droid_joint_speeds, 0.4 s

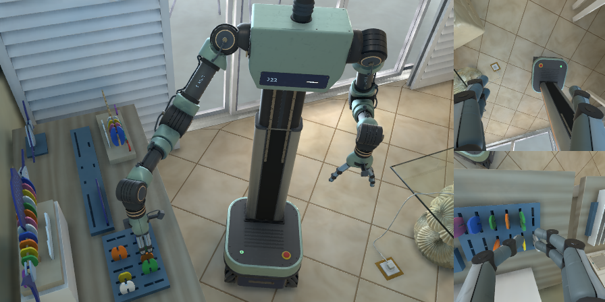R joints 28 29 60 33 -81 -40, 581 -460 184, 20 10 -98, 88 42 22, 17, tips 0 -18 145, 12 17 147, -12 16 147. L joints -27 12 138 11 -110 99, 260 258 220, 0 0 -100, 0 -100 0, 126, tips 0 75 145, 12 -74 147, -12 -74 147. Torso joints 918. Base. Camera 1276 -175 1375, -70 -3 -72, -7 100 3

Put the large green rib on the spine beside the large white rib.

[0.09, -0.11, -0.46, -0.08, 0.33, -0.18, 0.86, 0.000, 0.000, 0.000, 0.000, 0.000, 0.000, 0.000, 0.000, 0.000, 0.00, -0.01, 0.00, -0.01, 0.00, -0.01, 0.00, 0.000, 0.000, 0.000, 0.000, 0.000, 0.000, 0.000, 0.000, 0.000, 0.000, 0.000, 0.000, 0.000]
